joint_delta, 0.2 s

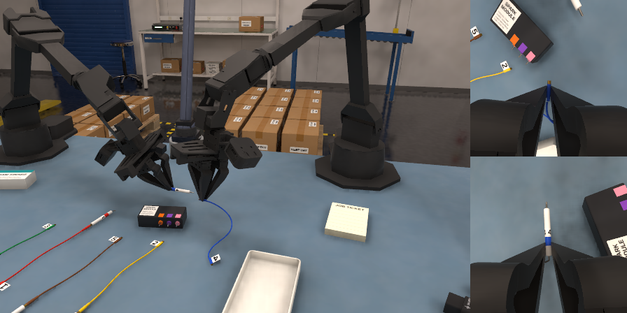R joints 59 33 83 28 48 144, 286 38 843, -12 46 -88, 97 -15 -21, 6. L joints 45 17 97 3 56 89, 375 144 876, 9 -15 -98, -71 68 -17, 4. Camera 978 302 1224, -91 -15 -40, -16 99 0

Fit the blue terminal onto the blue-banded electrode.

R484512479538537482495 L552426632443361771496
